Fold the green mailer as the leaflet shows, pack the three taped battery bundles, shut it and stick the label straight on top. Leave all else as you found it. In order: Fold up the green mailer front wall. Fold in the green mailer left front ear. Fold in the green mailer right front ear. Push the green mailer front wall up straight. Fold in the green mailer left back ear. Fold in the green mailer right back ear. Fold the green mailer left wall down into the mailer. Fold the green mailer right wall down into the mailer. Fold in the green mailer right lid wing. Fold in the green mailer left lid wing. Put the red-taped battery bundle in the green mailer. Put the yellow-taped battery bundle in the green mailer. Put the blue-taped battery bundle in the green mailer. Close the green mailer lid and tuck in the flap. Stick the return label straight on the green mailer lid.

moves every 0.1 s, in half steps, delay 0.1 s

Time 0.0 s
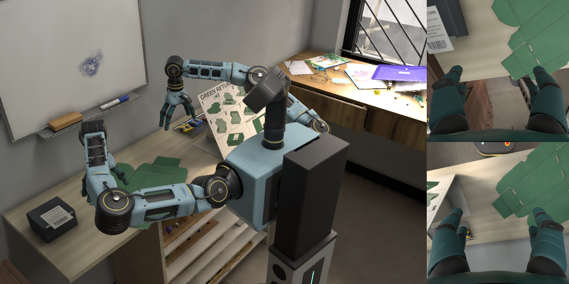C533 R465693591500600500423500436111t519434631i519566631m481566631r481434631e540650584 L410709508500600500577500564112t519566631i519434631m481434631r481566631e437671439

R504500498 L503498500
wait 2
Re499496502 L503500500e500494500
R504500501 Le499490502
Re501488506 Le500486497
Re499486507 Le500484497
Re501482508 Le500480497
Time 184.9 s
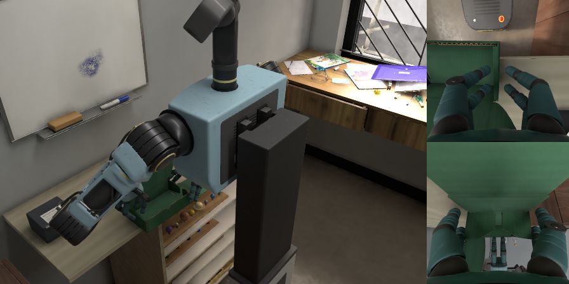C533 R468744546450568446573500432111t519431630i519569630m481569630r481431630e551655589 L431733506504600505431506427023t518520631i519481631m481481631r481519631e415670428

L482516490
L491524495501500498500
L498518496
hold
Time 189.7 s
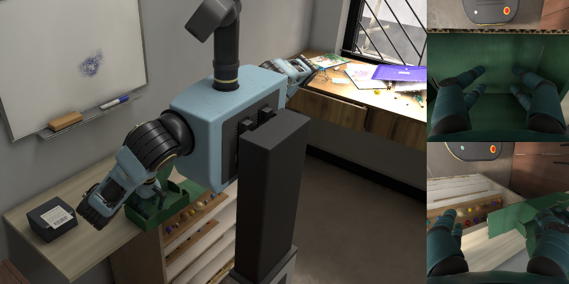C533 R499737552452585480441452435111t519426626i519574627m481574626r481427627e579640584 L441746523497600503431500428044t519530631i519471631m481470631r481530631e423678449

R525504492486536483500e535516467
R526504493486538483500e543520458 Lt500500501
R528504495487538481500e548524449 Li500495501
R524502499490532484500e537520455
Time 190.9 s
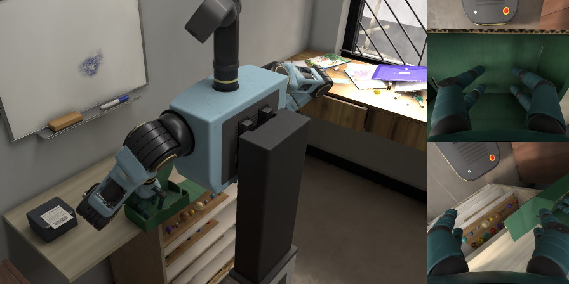C533 R507738550460590485416457467111t519429628i519571628m481571628r481429628e589645573 L441746523497600503431500428044t519530631i519470631m481470631r481530631e423678449

R512532476498536522500t500510502i500491502m500491502r500509502e560542381
R514538477498540524500t500507501i500493501m500492501r500507501e555542366 Lt500501501
R512538479497540526500t500506500i500494500r500506500e544538360
R511542478497540526500t500505500i500494500m500494500r500505500
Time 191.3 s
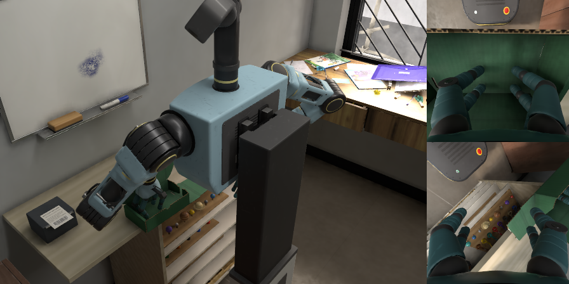C533 R508744547447584491417446485102t519442631i519560631m481560631r481440631e598651557 L441746523497600503431500428044t519530631i519470631m481470631r481530631e423678449

R509548479497540526500t500504500i500495500m500495500r500505500 Lt500502501
R507560480499538526500t500504500i500493501m500493501r500506501
R500584484499530523500t500501500i500498500m500498500r500501500 Li500493502
R492596491500520518500i500499500m500499500r500501500
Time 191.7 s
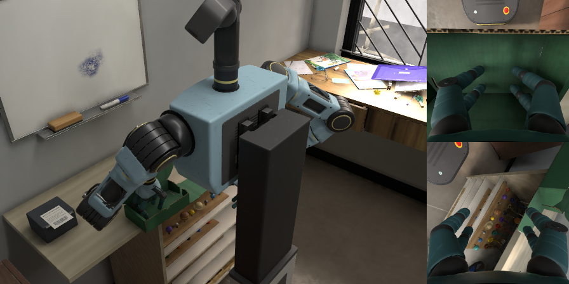C533 R509752544435576503425434503090t519447631i519553631m481553631r481446631e601657537 L441746523496600503431500428044t519530631i519470631m481470631r481530631e423678449

R481574507501512511500
R471540520
R466514529e476526504
R466496529500498500500e485516506 Lt500503500
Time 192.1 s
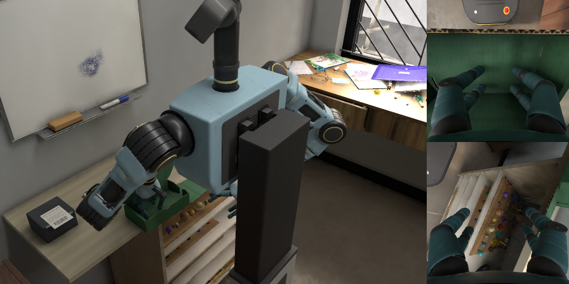C533 R506763545430571508430429508090t519446631i519553631m481553631r481447631e595666533 L441746523497600503431500428044t519530631i519470631m481470631r481530631e423678449

R475472521500490500500
R484448513498482499500
R491434508500472497500
R489430507501464496500 Li500492501
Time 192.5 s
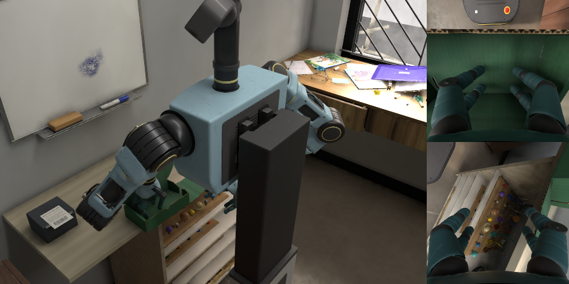C533 R503758548430571504429429504091t519446631i519553631m481551631r481447631e595667535 L441746523497600504431501427044t519530631i519470631m481470631r481530631e423678448

R488432505499458494500m500503500
R488440505499460494500m500504499 Lt500502501
R492460504500472497500m500505499
Rm500506499
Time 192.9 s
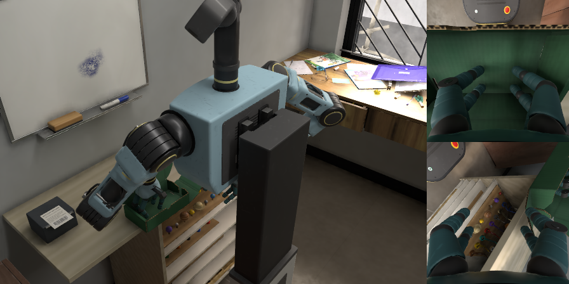C533 R502748549432573489428432488091t519446631i519553631m481550632r481447631e597659549 L441746523497600503432500427044t519530631i519470631m481470631r481530631e423678448

Rm500506499
Rm500506499
Li500492501
Lt500503501
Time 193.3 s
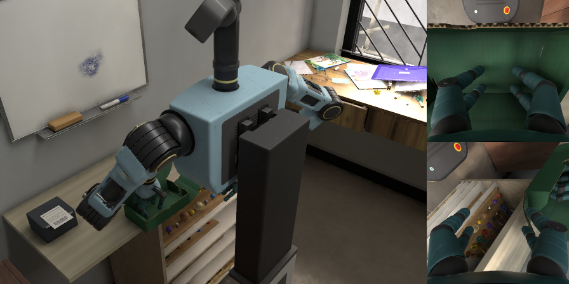C533 R501747549433573487428432486091t519446631i519553631m481552631r481447631e596657554 L441746523497600503431500427044t519530631i519470631m481470631r481530631e423678449

Rt500502500i500498500m500502499r500502500 Li500492502
R493494499500488500500t500512500i500488500m500490500r500512500
R487486503501474498500m500489500
R484480507501462496500t500512500i500488500m500489500r500511500 Lt499503501
R483478512502456494500t500512500i500488500m500489500r500511500 Li500491502
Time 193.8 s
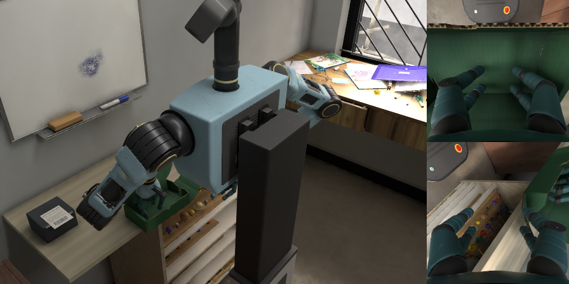C533 R501746549434573483429432482074t519455631i519546631m481545631r481454631e594655559 L441746523497600503431500427044t519530631i519470631m481470631r481530631e423678449

R481478513502454494500t500512500i500488500m500488500r500512500
R478476513501454496500t500512500i500488500m500488500r500512500
R475474511501454496500t500512500i500488500m500488500r500512500
R471470510500454497500t500511500i500488500m500495500r500512500
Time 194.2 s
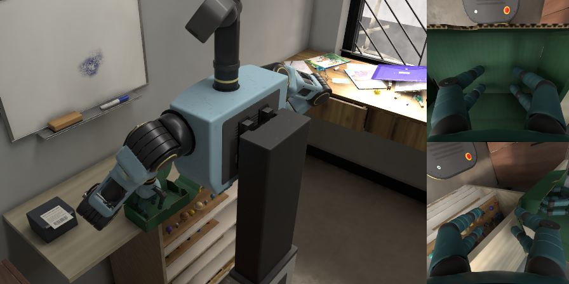C533 R498742551442575469434434464048t519469631i519533631m481529631r481466631e588651571 L441746523497600503431500427044t518531631i519470631m481470631r481530631e423678448

R465468507500454497500t500505500i500495500m500495500r500511500
R461466506500458497500t500504500i500494500r500506500
R452466504500468500500t500502499i500497499m500498500r500503499
R446468502t500507499i500491498m500494499r500507498
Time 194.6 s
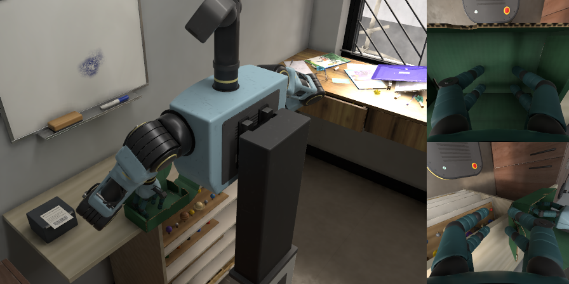C533 R494737552452576456445435448030t519478631i519524631m481519630r481478631e584654574 L441746523497600503432500427044t518531631i519470631m481470631r481530631e423678448

R443472497499492502500t500501500i500498500m500502501r500501500 Li500490501
R444474495496500502500
R442476491495502503500m500507502
R441478490496506505500 Lt500503501
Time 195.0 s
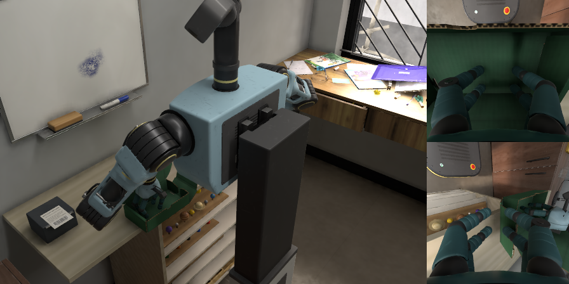C533 R486733552456575451449434445021t519481631i519519630m481517630r481481631e579659574 L441746523497600503432500427045t518530631i519469631m481470631r481530631e423678449

R441480487495506506500m500504501
R442480483495506506500i500502501 Lt501502501i500494501
R453484484495504506500m500501500
Ri500503501m500499500 Li500497501
